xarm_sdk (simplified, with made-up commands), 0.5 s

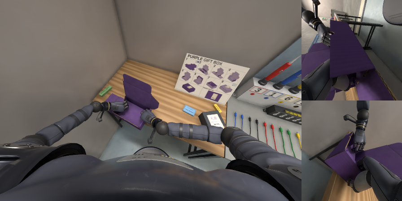R 387 59 29, 43 3 -90, 41 89 22, 15, tips 15 34 123, 20 64 125, 4 64 124, -12 64 121, -28 64 109. L 480 240 16, 71 -20 -68, 27 96 0, 0, tips 13 -37 123, 17 -50 125, 4 -49 124, -13 -47 122, -28 -49 110. Base. Head 5 59. Camera 115 4 723, 52 5 -85, 9 -100 0
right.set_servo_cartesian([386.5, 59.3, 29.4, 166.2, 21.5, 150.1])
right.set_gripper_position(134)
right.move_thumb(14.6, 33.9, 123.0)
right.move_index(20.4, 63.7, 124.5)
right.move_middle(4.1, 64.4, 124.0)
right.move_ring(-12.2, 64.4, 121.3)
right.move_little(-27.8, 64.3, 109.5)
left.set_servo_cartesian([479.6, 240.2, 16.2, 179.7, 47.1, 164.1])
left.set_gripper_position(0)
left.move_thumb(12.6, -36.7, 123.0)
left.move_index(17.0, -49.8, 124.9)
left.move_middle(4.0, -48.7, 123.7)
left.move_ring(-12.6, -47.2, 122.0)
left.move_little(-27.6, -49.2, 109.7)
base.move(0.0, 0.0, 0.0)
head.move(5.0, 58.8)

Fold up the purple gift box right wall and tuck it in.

right.set_servo_cartesian([387.8, 60.8, 29.5, 166.0, 21.4, 149.9])
right.set_gripper_position(2)
right.move_thumb(20.9, 65.2, 109.1)
right.move_index(20.1, 46.4, 119.2)
right.move_middle(4.0, 55.4, 121.7)
right.move_ring(-11.8, 60.5, 120.1)
right.move_little(-26.7, 61.6, 108.7)
left.set_servo_cartesian([479.0, 240.0, 7.5, 180.2, 48.9, 164.6])
left.move_thumb(18.1, -58.8, 113.9)
left.move_index(19.3, -36.4, 119.0)
left.move_middle(4.4, -44.8, 121.7)
left.move_ring(-12.5, -47.7, 121.7)
left.move_little(-27.5, -49.2, 109.7)
